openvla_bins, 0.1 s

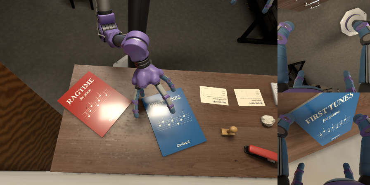R 76 39 760, 32 81 49, 53 28 -80, 195, tips 0 -110 179, 110 0 179, 0 110 179, -110 0 179. L 572 -495 860, -6 42 90, -90 37 -23, 195, tips 0 110 179, 110 0 179, 0 -110 179, -110 0 179. Camera 809, 6 -43 -90

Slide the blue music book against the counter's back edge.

144 129 139 141 111 128 255 128 128 128 128 128 128 128 128 128 128 128 128 128 128 128 128 128 128 255 128 128 128 128 128 128 128 128 128 128 128 128
